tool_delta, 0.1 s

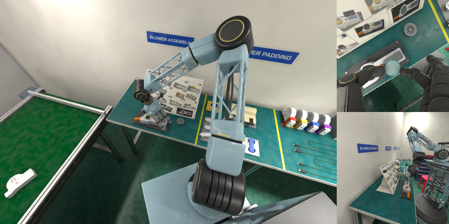R -71 782 589, 24 96 12, 62 -6 -78, 34, tips 0 -31 158, 30 95 176, 0 26 160, -30 108 171. Camera 1715, 0 78 62, 100 0 0

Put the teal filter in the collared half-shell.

R474451495502501495486t500508497i500501499m500487494r500500500
